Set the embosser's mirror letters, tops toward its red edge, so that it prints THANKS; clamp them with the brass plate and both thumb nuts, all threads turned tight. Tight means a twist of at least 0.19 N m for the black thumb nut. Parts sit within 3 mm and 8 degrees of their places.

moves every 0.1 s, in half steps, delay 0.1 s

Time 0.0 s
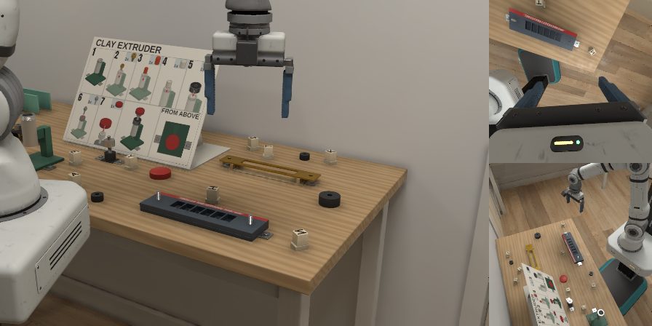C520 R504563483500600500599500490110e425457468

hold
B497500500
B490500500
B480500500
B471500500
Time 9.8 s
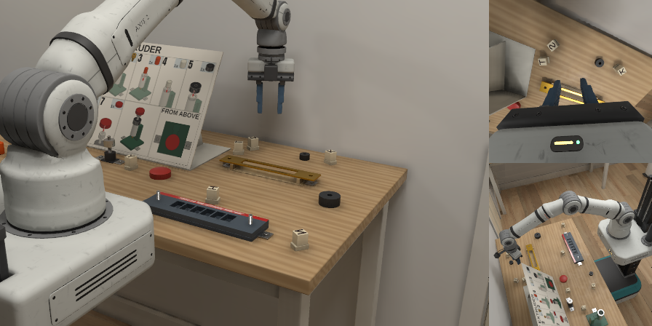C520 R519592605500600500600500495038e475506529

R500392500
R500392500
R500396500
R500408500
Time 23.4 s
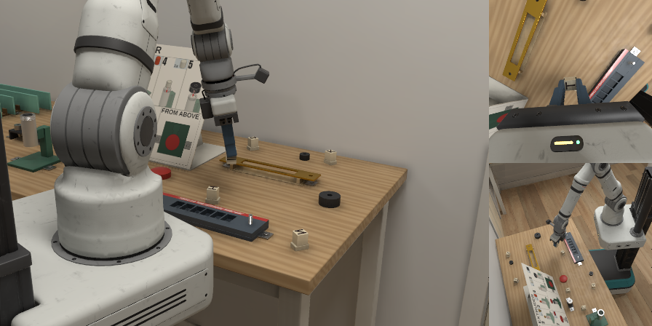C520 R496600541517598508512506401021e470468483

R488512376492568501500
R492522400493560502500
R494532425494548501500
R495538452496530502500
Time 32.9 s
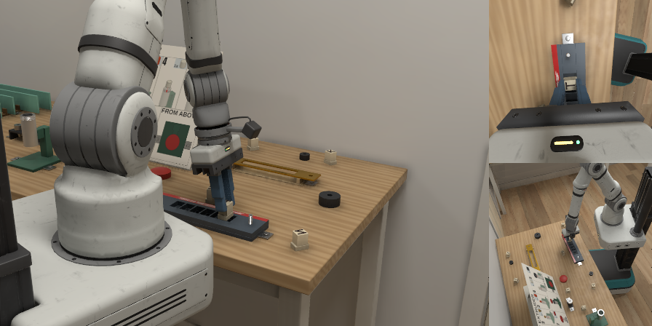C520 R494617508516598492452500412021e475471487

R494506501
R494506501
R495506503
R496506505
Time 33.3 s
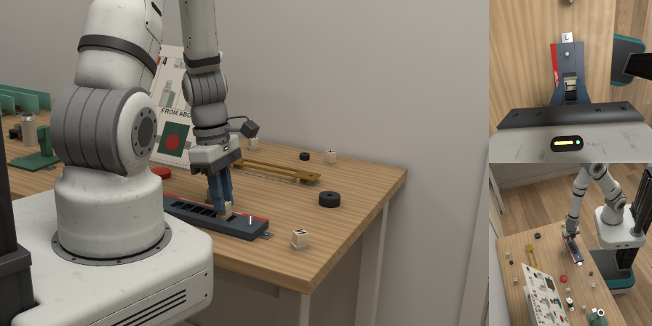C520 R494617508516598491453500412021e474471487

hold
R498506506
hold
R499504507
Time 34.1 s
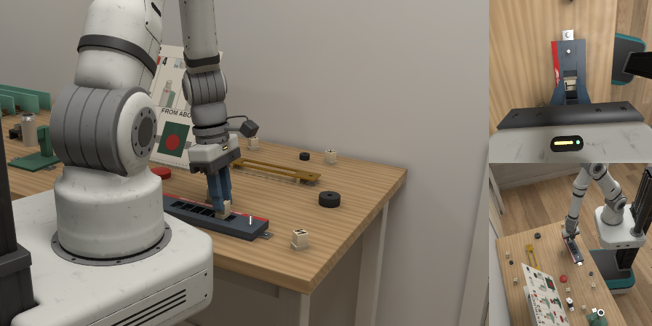C520 R493617510516598491452499412021e474471487

hold
R506504505
R508502506
R511502506
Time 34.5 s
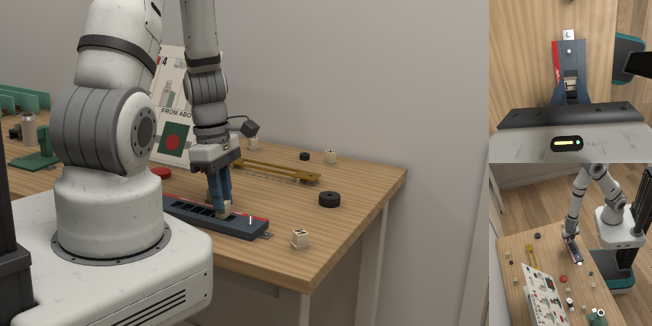C520 R493617510515598491452499412021e474471487

R512502507
hold
R503502500
R500504497
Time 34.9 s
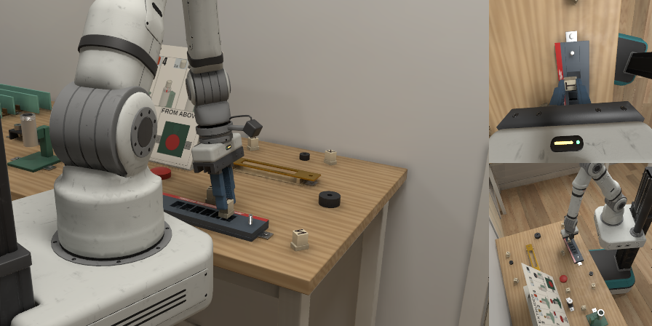C520 R495617511516598492452500412021e475471487

hold
R500506497
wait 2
R500504497
R499504494
R499504492
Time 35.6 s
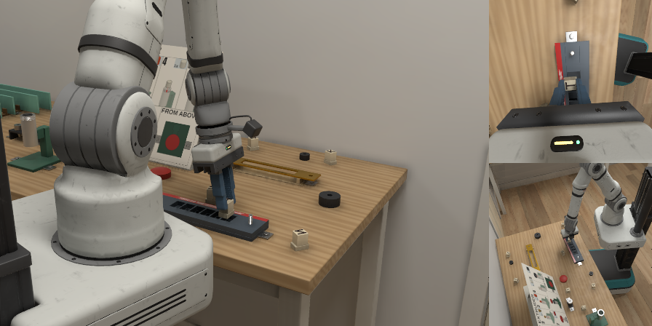C520 R495617510516598492452500412021e475471487

R499504489
R500504497
R502504501
R502504504
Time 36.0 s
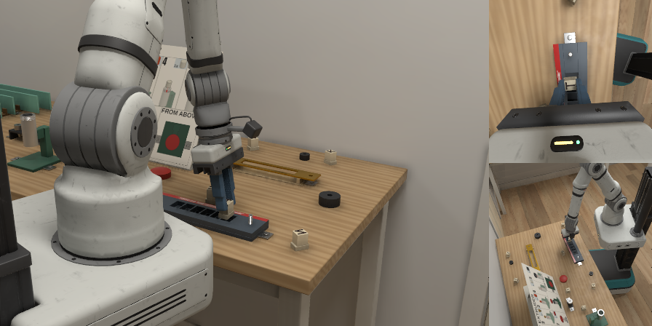C520 R495617509516598492452500412021e475471487

hold
R502504501
hold
R500504497
hold
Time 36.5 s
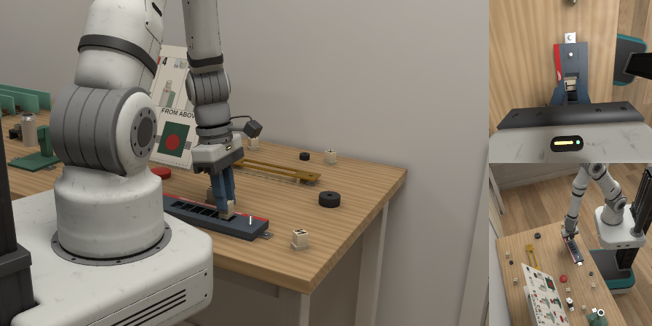C520 R495617510516598491452500412021e475471487

R501504496
R499504492
R498504490
R497504495
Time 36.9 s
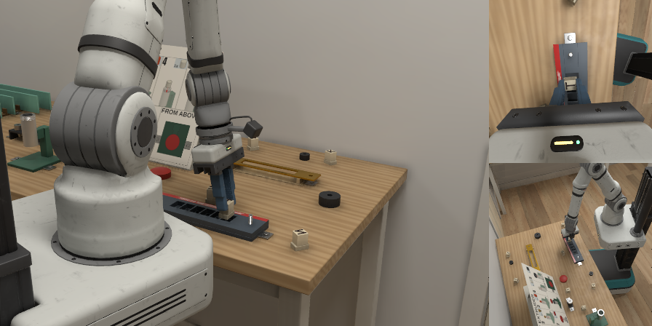C520 R495617509516598492452501412021e475471487

R499504502
hold
R500504503
R502504501
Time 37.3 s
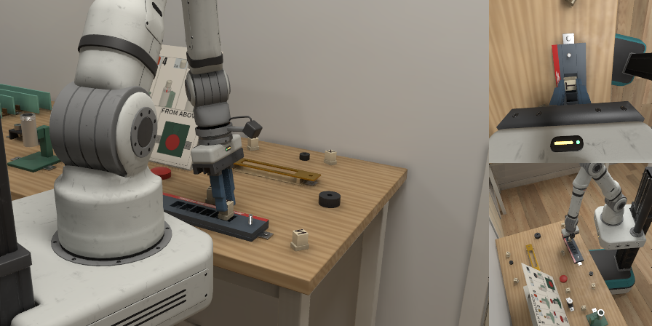C520 R495617509516598491452500412021e475471487

hold
R499504502
R496506502
R494504501
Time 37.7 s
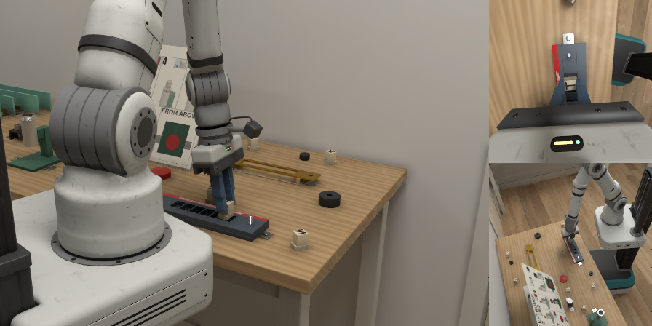C520 R495617509516598491452500412021e475471487

R493506502
R495506503
hold
R497504503
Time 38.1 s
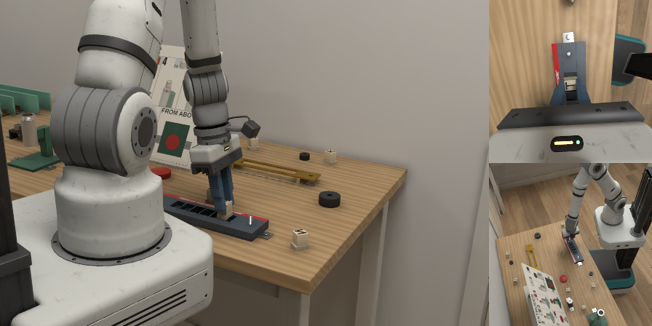C520 R494617509516598491452500412021e475471487

hold
R500504503502504501500
hold
R500504503502500501500
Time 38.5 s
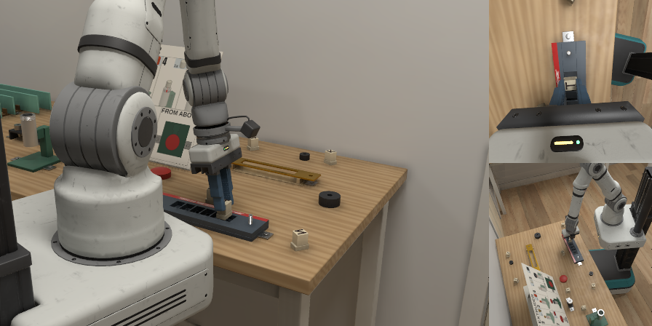C520 R494617509516598491452500412021e475471487

R503504503500494500500
R503504503500492500500
R502504501500498500500
R503504503501504498500
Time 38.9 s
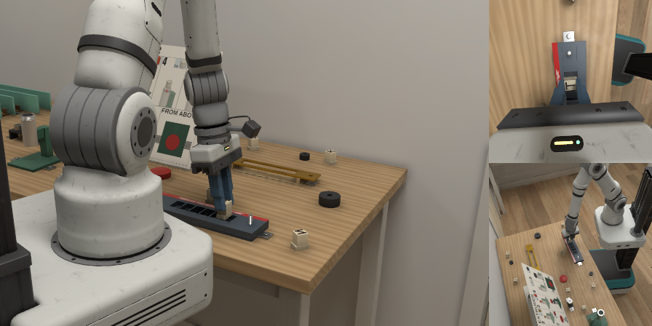C520 R494617509516598491453499411021e475471487

R503504503501508498500
R504502501501502498500
R503502503502496501500
R502504501500492500500
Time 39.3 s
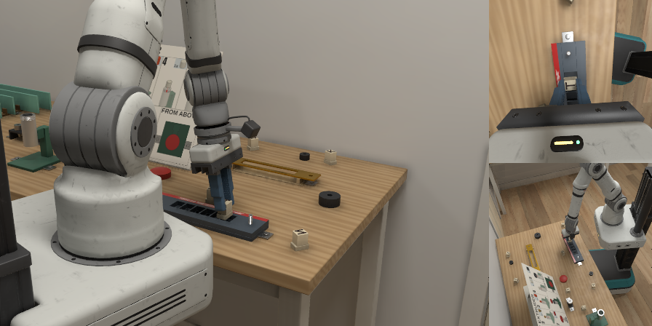C520 R494617509516598491451500413021e475471487

R502504501500496500500
R500504503501504498500
R500504503503508500500
R499504504502504501500
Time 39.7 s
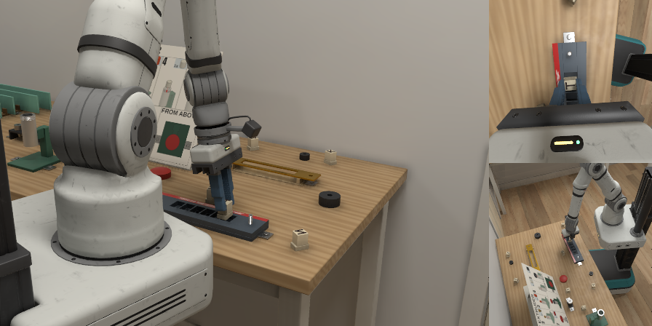C520 R494617509516598491454499411021e475471487

R497504503500496500500
R497504503500492500500
R499504504
R499504504502502501500
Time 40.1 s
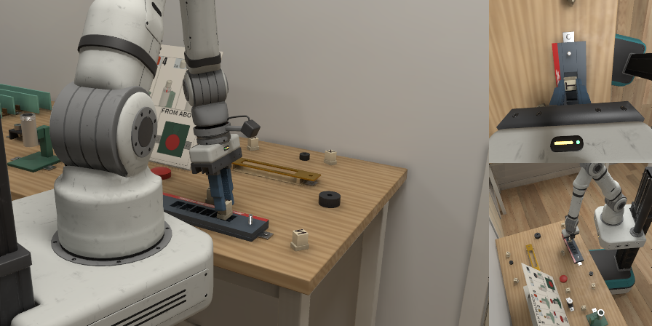C520 R494617509516598491453500412021e474471487

R501504506502508501500
R502504504
R503504503502498501500
R505504504502492501500
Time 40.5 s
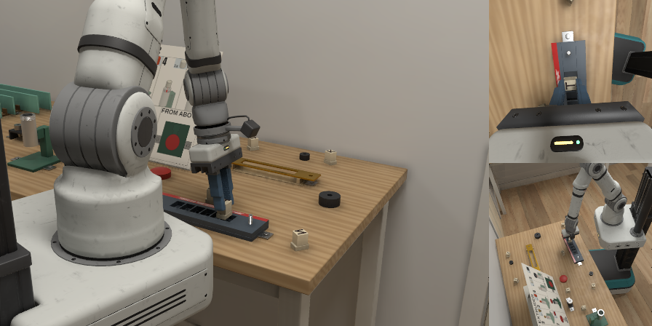C520 R494617509516598490451499413021e475471487

hold
R505504504501500498500
R506502502501506498500
R506502502501506498500
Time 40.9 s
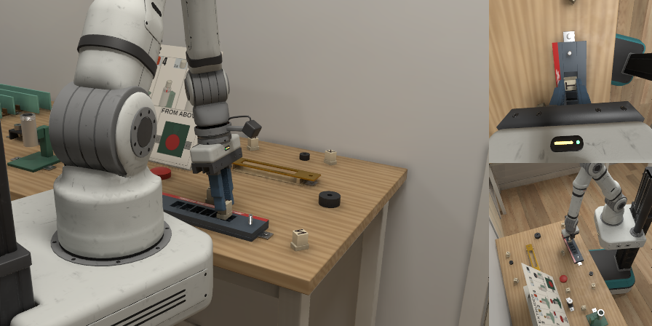C520 R494617509515598491454499411021e475471487

R506502502501500498500
R503504503501494498500
R500504503500492500500
R499504502500498500500
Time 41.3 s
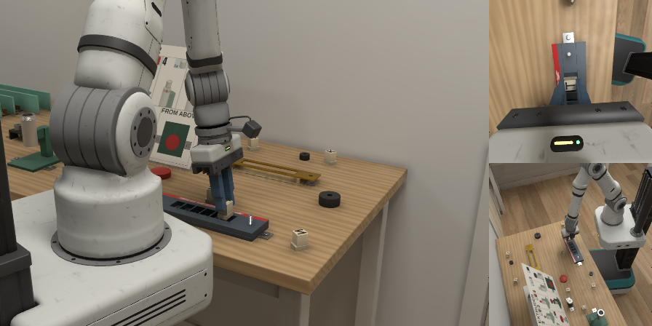C520 R494617509516598491453500412021e475471487

R497504503503504500500
R496504505503506500500
R496504505
R496506505499496502500
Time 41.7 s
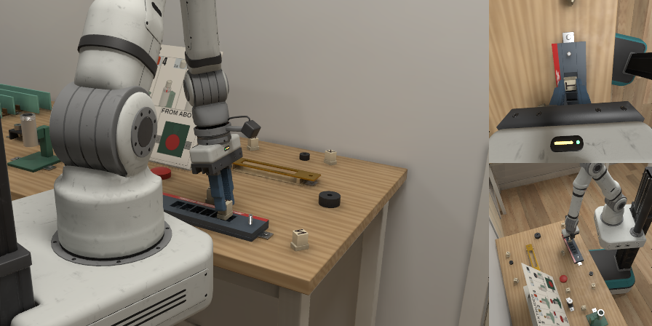C520 R494617509516598491452500412021e475471487

R497506503500492503500
R499504504502496501500
R499504504502504501500
R501504506503508500500
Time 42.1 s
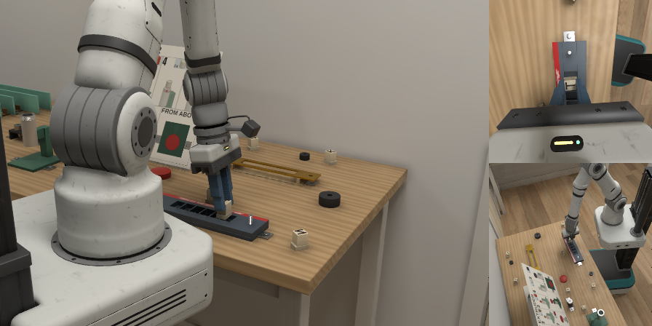C520 R494617509516598491454499411021e474471487

R503504505503504500500
R506504505502496501500
R506504505500492500500
R507504504
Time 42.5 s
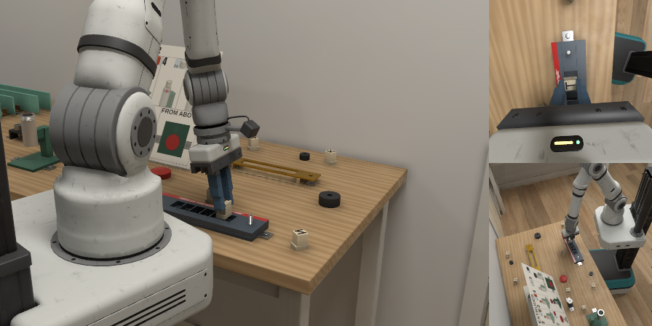C520 R494617509515598491452499412021e475471487

R509502505501502498500
R509502505503506500500
R509502505
hold
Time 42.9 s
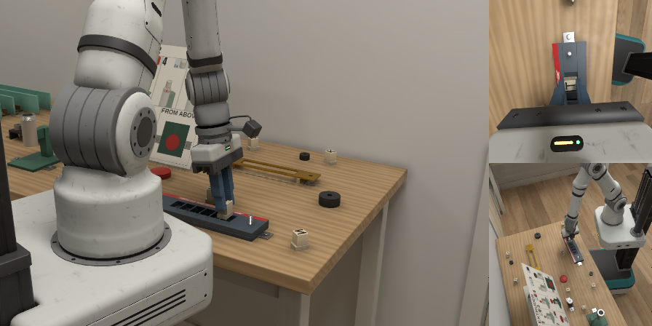C520 R495617510515598491452500412021e475471487

hold
R495498496500498500500
R492494494498496499500
hold
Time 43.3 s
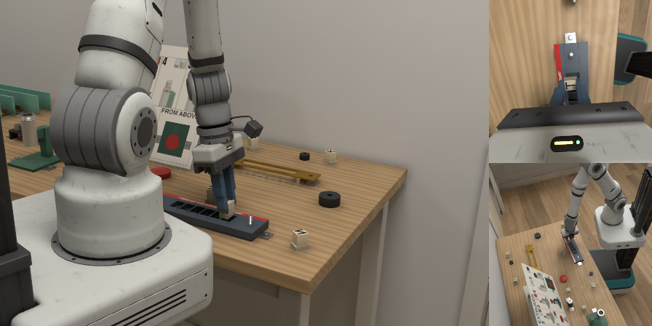C520 R495617510516598492452500412021e475471487

R497494497
hold
hold
hold
